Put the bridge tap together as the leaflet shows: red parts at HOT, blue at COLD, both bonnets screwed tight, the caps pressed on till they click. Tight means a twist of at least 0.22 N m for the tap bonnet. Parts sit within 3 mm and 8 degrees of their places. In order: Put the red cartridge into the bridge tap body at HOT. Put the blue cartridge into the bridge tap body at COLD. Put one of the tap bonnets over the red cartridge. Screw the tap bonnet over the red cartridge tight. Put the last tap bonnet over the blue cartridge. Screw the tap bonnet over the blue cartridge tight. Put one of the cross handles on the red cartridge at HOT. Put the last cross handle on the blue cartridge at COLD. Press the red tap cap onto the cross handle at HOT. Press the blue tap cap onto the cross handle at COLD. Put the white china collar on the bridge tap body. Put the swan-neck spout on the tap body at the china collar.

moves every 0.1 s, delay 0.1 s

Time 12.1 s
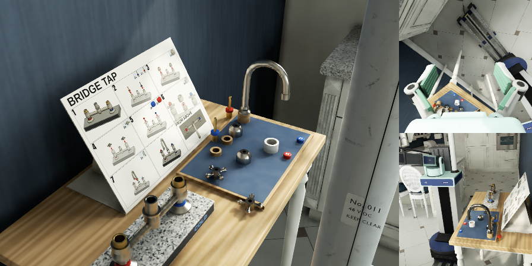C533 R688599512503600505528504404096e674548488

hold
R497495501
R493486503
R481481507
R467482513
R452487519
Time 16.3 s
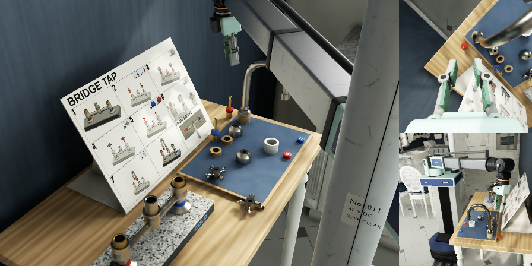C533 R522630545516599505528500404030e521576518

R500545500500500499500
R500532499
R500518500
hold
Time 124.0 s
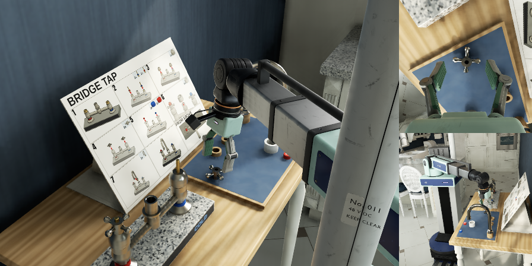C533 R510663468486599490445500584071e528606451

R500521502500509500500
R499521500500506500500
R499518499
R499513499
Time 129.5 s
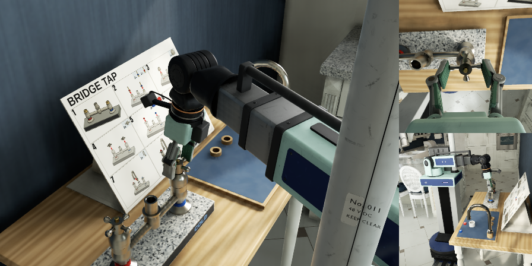C533 R487641436485598509552500586058e511587411

hold
hold
R500500500500500500500
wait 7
R500500500500500500514
R500500500500500500513
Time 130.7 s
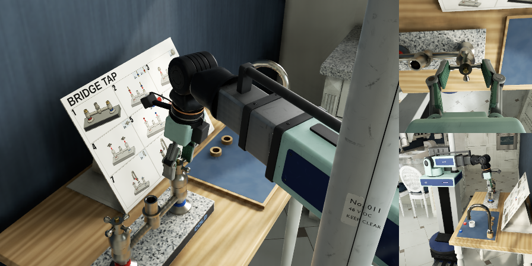C533 R487641436485598510552499586058e511587411

hold
hold
R500498500
R500489500499500500500
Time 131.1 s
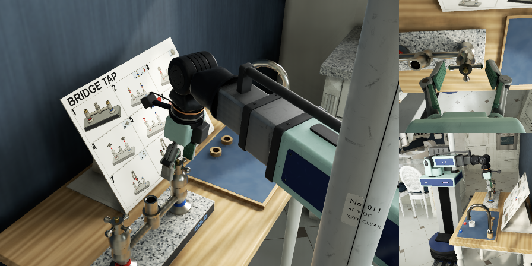C533 R487641436485598510552499586071e511587411

R501478500
R504463502500502501500
R510454506500503501500
R524456517501506501500
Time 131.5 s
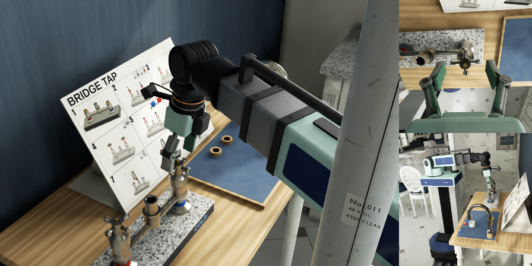C533 R488634436485598509552500585071e511583411

R538466528501507501500
R551485537502509501500
R557500542502510501462
R560511543502511501500
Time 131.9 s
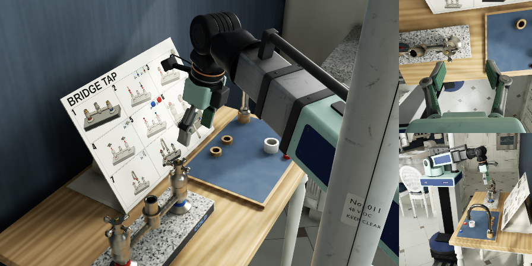C533 R499624445484598512558500581071e519574416

R560517544503511501500
R561519545503511501500
R560520545503512501500
R560519545503512501500
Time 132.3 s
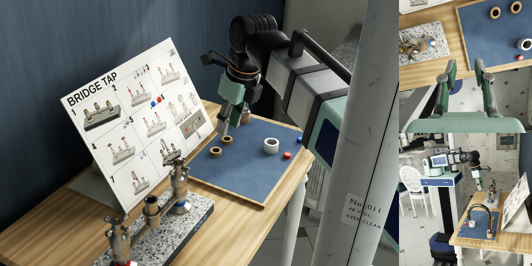C533 R519630460484597516569499573033e537578428

R560520545503512502500
R561520544503512502500
R561520544503512502500
R560522544503512502500
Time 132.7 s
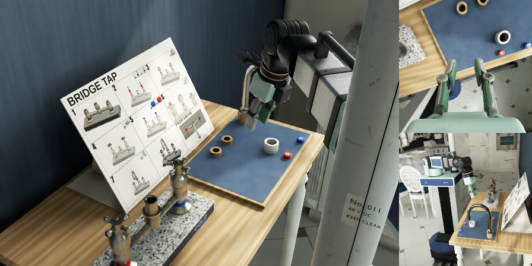C533 R537636474484597521577499564033e552584438

R557526543502511502500
R552536539502510502500
R543545533502509502500
R530552523502508501500
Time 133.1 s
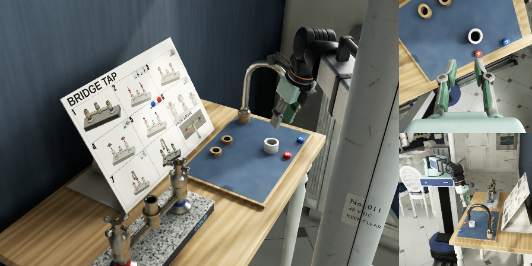C533 R554646486484596524584500555033e566592447

R518553515502506501500
R509548508
R504539503501502500500
R501525501
